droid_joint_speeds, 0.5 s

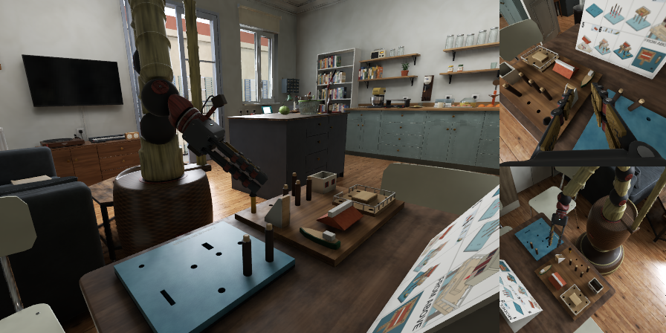R joints 14 7 10 130 92 40 44, 572 51 900, 57 52 -64, 68 -73 1, 38. Torso joints 50. Camera 1006 -272 1062, -79 56 -25, 58 81 -3

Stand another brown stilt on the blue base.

[-0.32, -0.16, 0.04, 0.18, -0.03, 0.07, -0.10, 0.71, 0.002]
